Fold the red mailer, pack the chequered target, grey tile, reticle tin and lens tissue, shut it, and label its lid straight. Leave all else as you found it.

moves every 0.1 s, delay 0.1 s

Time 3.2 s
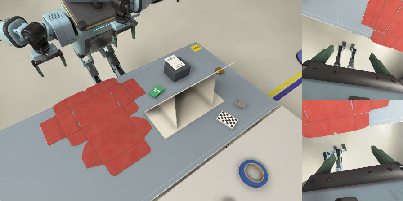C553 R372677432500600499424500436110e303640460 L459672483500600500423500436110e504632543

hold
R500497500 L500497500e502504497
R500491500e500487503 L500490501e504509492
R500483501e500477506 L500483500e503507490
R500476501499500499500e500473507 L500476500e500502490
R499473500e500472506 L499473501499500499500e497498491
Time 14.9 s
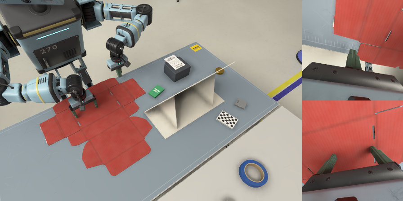C553 R409720396500600500419500442104e334663383 L448715458498600499419498441000e486656527

hold
hold
L501500498
hold
L502500498
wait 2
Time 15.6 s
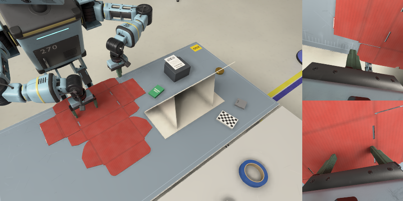C553 R409720396500600500419500442104e334663383 L449715458499600499419498441000e486656526

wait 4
R500511500 L498512499
R500513500 L495523498
L496521497
L498512496
L497506496
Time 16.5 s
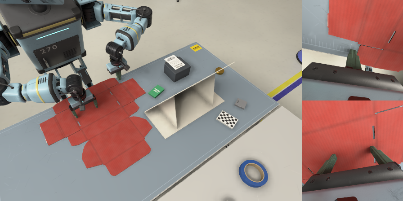C553 R409720396500600499419500442104e334664383 L447722457499600499419498441000e486659525

L496502496
L496501496
L497498497
L498492497498500502500
L497485496497500504500
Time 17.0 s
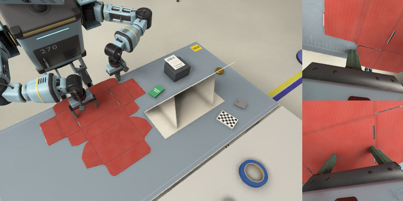C553 R409720396500600500419500442104e334664383 L446722456499600499419499441000e485659523

L495481495496500505500
L493480493496500506500
L490481491496500506500
L490485491496500506500
L502498499495501507500
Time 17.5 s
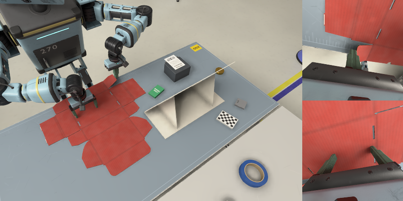C553 R409720396500600499419500442104e334664383 L443713455491599493420489441000e486657525

L514514508494500509500
L516525510493500509500
L509528505493500509500
L498519496495500508500
L490504490496500506500e500502499
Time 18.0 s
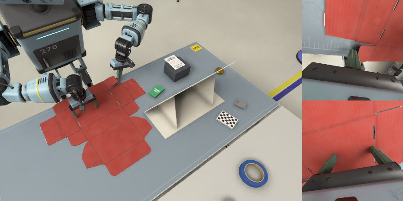C553 R409720396500600499419500442104e334664383 L446720457476596483423471444000e486662539

L484485487497500504500e501495491
L481472485498500503500e501491485
L472471478
L466476473
L464487473501500498500
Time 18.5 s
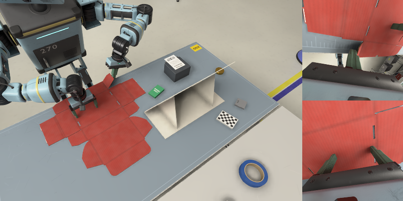C553 R409720396500600499419500442104e334663383 L437712450470593478425463445000e486660532

L466499473502500496500
L469513476505500494500e488499447
L474523480507500491500e484499447
L483527486509500488500
L491525491509500487500
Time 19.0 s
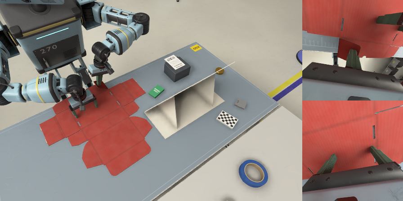C553 R409720396500600499419500442104e334663383 L419714437479597485422474443000e481659504

L497516495506500492500
L501504499502500497500
L507488503
L513472507
L519463508501500499500
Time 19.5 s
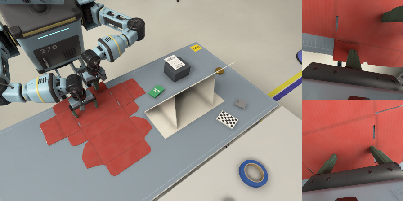C553 R409720396500600500419500442104e334664383 L418718436492600494419490442000e476658494

L526463508502500497500
L535469503503500497500
L543478498502500498500e507485519
L548489493501500499500
L549497490501500499500
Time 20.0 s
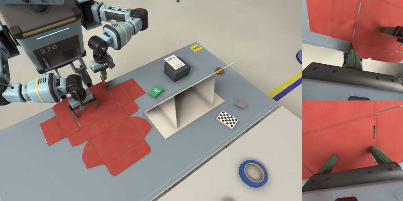C553 R409720396500600499419500442104e334663383 L431701439496600496419494441000e481648504

L548504485
L547507480501500499500
L545511476
L541513473e495503486
L539516471500500499500e493503481
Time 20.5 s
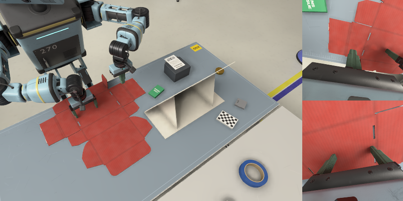C553 R409720396500600499419500442104e334663383 L459701431497600498419496441000e481650506

L538516470500500498500
L534516472
L529514476
L517518485
L506522493
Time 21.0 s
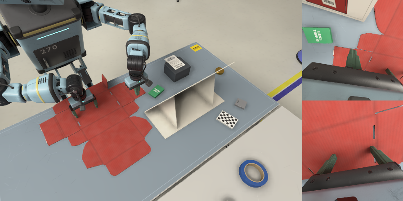C553 R409720396500600500419500442104e334664383 L479709417498600499419498441000e476653494

L501516497
hold
hold
L501501499
hold
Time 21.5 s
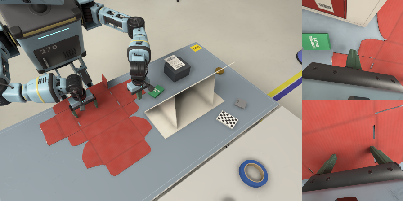C553 R409720396500600499419500442104e334664383 L480715415499600498419498441000e476656493

hold
L501502499
hold
L501502498501500500500
hold
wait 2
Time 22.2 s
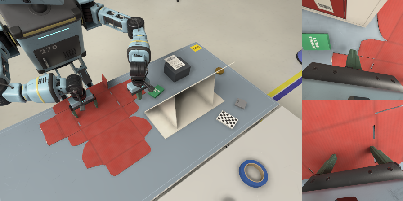C553 R409720396500600499419500442104e334664383 L480715415499600499419498441000e475656492

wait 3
L499513496
L497523494
L497522494
L498513496e497502497
L497506496
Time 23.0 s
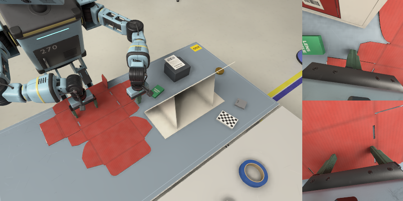C553 R409720396500600500419500442104e334664383 L479723413499600499419498441000e474660490

L496503496
L497501496
L497499496
L499493497498500502500
L498486496497501504500
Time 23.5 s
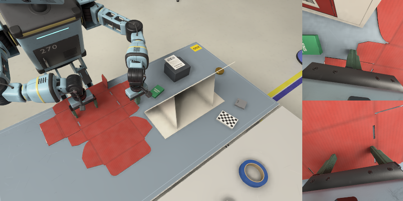C553 R409720396500600499419500442104e334663383 L477722413499600499419499441000e473659489

L495481495496501505500
L493480493496500505500
L490481491496500506500
L490485491496500506500
L501499499495500507500
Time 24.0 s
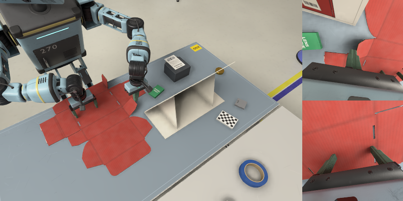C553 R409720396500600499419500442104e334663383 L474712410490599493420488442000e474657491

L514514508494500509500
L516525510494500510500
L510528505494500509500
L498520496494500507500e502512506
L489505490495500506500
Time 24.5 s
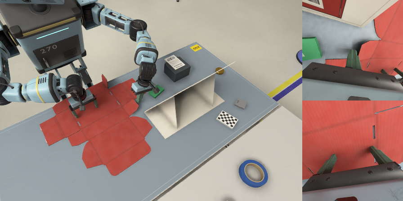C553 R409720396500600499419500442104e334663383 L478721413475595482423469444000e478664498

L484486487497500504500
L481473485499500503500
L470470478499501502500
L464477474
L464487473501500499500e486490475
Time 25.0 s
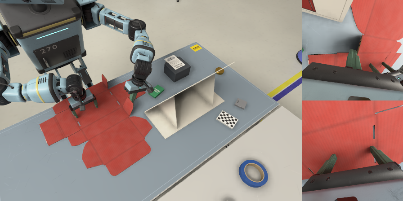C553 R409720396500600499419500442104e334663383 L467711405470593478425463446000e476662495

L465500474503500496500e482492471
L469513476505500493500e478497469
L474524480507500490500
L483527486509500488500
L491526491509500487500
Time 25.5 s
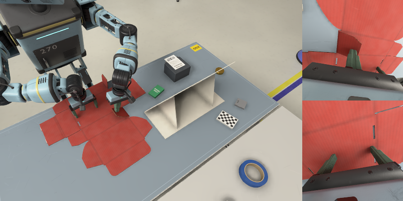C553 R409720396500600499419500442104e334663383 L450715393482597487421477443000e466659479

L497517496506500491500
L500505499
L506489503
R499511499501500500460 L511473507500500501520
R495499495501500500460 L512466509501500499500
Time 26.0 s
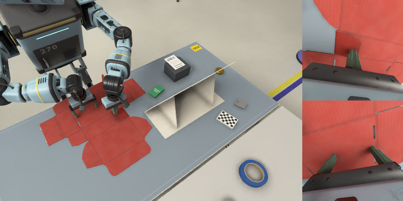C553 R409720396500600500419500442104e334663383 L449718392492600494419490442000e459659472

R490485490501500500460 L508469512502500497540e509479508
R485470481500500499460 L496472517502500497540e511479512
R481466475500500499460 L483477523502500497540
R478476468501500500460 L472494524503500497540
R476487461501500501464 L467512520502500498540
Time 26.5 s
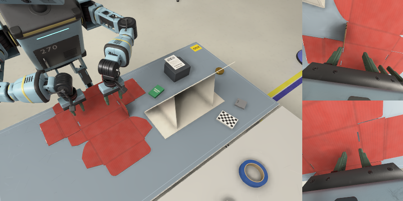C553 R402709387501600500419501441029e327658380 L448701402497600497419496442070e465648478

R476494456 L468528514502500499527
R478496456500500500500e479494495 L474534508502500499500
R484500455 L481536505e495514494
R491504454 L487533503501500499500
R497507457 L494528502
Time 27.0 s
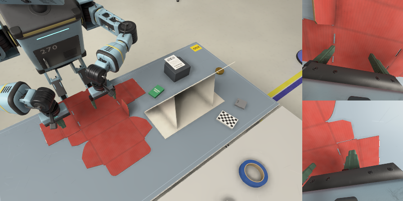C553 R391706362501600501419501442000e316655377 L433717408500600500419500442104e465654478

R500511464500500500500 L498523501
R502516479 L500512500
R501521494
R501516500
hold
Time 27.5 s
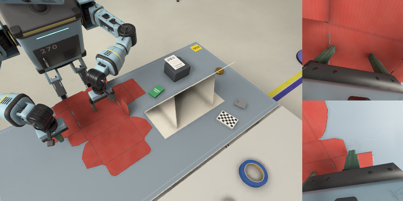C553 R391713350501600501419502442000e320659378 L432722408500600500419500442104e464658477

hold
hold
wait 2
R501501498
R501502498
hold
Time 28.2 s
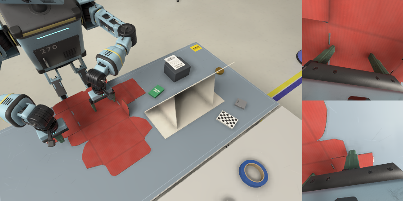C553 R391713350501600501419501442000e320659378 L432722408500600500419500442104e464658477

hold
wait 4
R504512499 L500512501
R507522498 L500514501
R507521499
R505512500 L500515501
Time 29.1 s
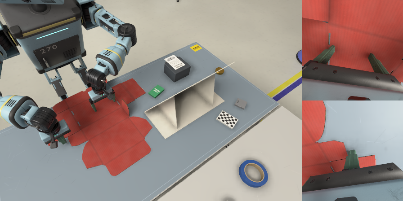C553 R392717350501600501419501442000e322662379 L432722408500600499419500442104e464658477

R504506502
R506504503
R506503503
R506500503501499499500
R505494502502499498500
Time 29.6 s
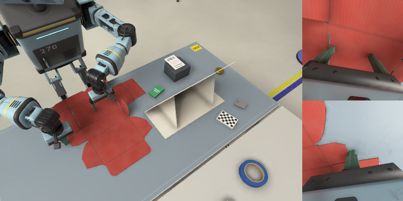C553 R394721350501600500418501442000e323663379 L432722408500600499419500442104e465658477

R504487500503500496500
R506481502504500495500
R509480504504499495500e496490499
R512481506504500494500
R512484506504500494500
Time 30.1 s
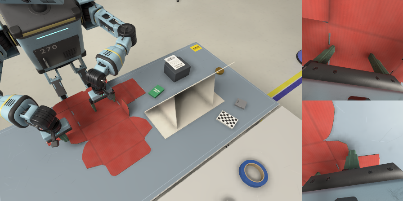C553 R396713352507600505419508441000e322660379 L432722408500600499419500442104e465658477

R501498498505500493500
R489514489506500492500
R486526488507500491500
R492528493507500490500
R503519501506500492500
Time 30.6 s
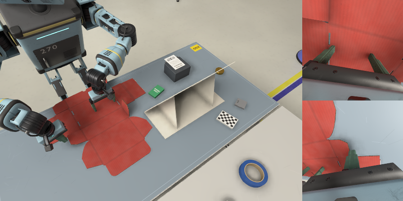C553 R394715350520597515422525443000e316664377 L432722408500600499419500442104e465658477

R513504507504500494500
R519486512503500496500
R520473513502500498500
R530470520e517485501
R537478525e524486503
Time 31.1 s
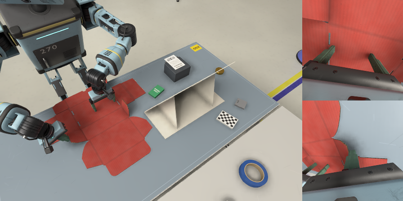C553 R398715353529593521424536446000e315666378 L432722408500600500419500442104e465658478

R538488525499500501500
R537500525498500503500
R533512522496500507500
R527522518493500510500
R518528512491500512500
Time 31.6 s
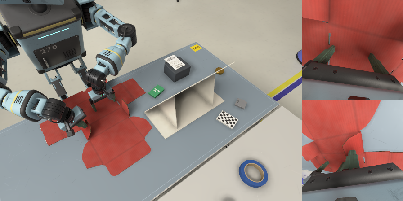C553 R418709368525595518423531444000e332662382 L432722408500600499419500442104e465658477

R511526507490500513500
R505516502494500508500
R501504499498500503500
R496490495
R491474490500500500500e490483492
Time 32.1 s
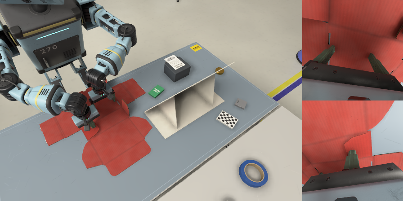C553 R423718372509599506419510442000e345663389 L432722408500600499419500442104e465658477

R491463483495500499500
R494462478491500499500
R498468471489500499500
R501477465488501498500
R503489464489501497500
